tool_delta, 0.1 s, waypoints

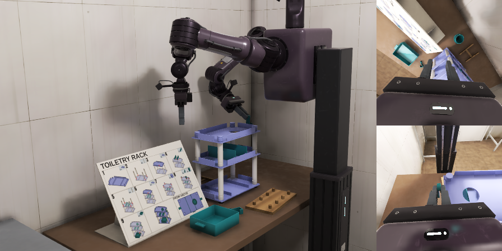R 257 369 1951, 60 57 -56, -66 -5 -75, 9. L -35 336 1723, 1 100 0, 1 0 100, 34. Base. Camera 685, -1 20 98, 100 3 0

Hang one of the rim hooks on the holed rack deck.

R492510505500501507491 L500500500500500501500 B500500500
